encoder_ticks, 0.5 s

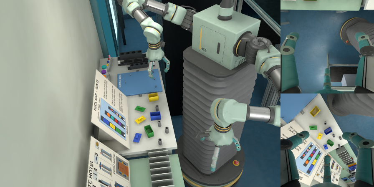R joints 124 37 -114 134 132 -83 27, 347 -151 315, 0 1 -100, 10 100 1, 90, tips 0 -58 147, 44 25 147, -44 25 147. L joints 83 65 -75 105 -133 124 -93, 455 383 270, 0 0 -100, 0 -100 0, 142, tips 0 82 147, 71 -41 147, -71 -41 147. Torso joints 511. Base. Camera 962 723 1136, -36 -64 -67, -81 57 -11
3458,2474,747,3572,3548,1101,2358,90,0,-58,147,44,25,147,-44,25,147,2997,2786,1198,3245,530,3456,988,142,0,82,147,71,-41,147,-71,-41,147,511,0,0,2048

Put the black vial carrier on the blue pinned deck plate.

3573,2772,643,3673,3588,958,2331,61,0,-39,147,33,19,147,-33,19,147,2997,2786,1198,3245,530,3456,988,142,0,82,147,71,-41,147,-71,-41,147,511,0,0,2048
